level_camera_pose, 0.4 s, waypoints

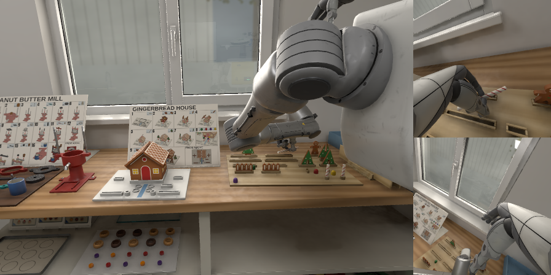R 389 -114 922, -31 94 13, -20 -19 96, 104, tips 9 -10 133, 25 112 135, 7 113 135, -11 113 131. L 379 384 1090, 23 96 12, 51 -1 -86, 0, tips 18 -40 122, 19 -61 124, 7 -47 73, -11 -44 65. Base. Camera 1281, -1 27 96, 100 2 0
R597471481469594513480481596104t500500500i500500500m500500500r500500500 L595596523523596512551499414000t500500500i500500500m500500500r500500500 B500500500

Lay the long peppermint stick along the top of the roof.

R597472481470594513480481596104 L570590516521597516565498424000t500493497i501506497m500499495r500498496
